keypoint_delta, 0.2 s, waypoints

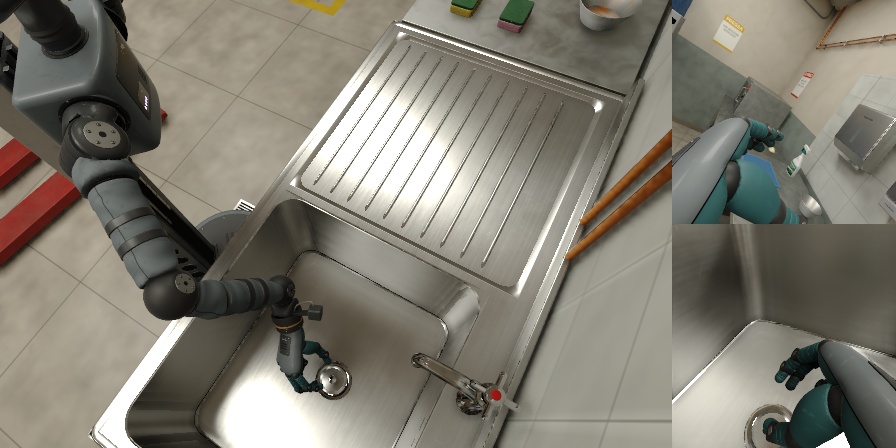R -124 986 96, 52 82 -25, -42 -1 -91, 40, tips 15 19 124, 24 74 125, 6 74 125, -9 40 65, -21 39 58. L -190 409 904, 96 16 -22, -25 28 -93, 96, tips 15 12 123, 21 -106 124, 4 -106 125, -13 -107 122, -28 -104 102. Camera 1107, -8 90 42, 100 9 0

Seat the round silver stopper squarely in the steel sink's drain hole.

R492460511513490486501490482t500500500i500500500m500499500r500500501l500500501 L500500500
